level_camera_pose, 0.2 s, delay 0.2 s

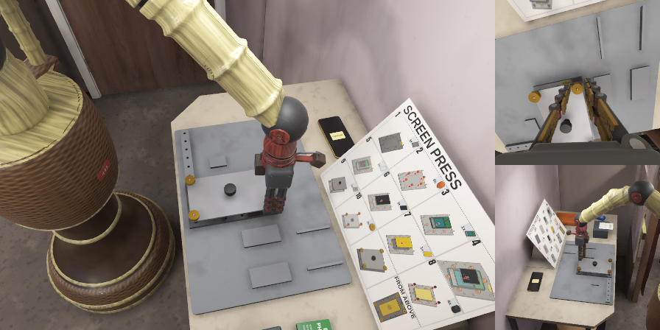R 72 715 403, 0 100 0, 2 0 -100, 32. Base. Camera 779, 1 82 58, 100 -2 0
R518679351500600500502500400032 B500500500

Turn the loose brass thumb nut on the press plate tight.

R518679351500600500558500418032
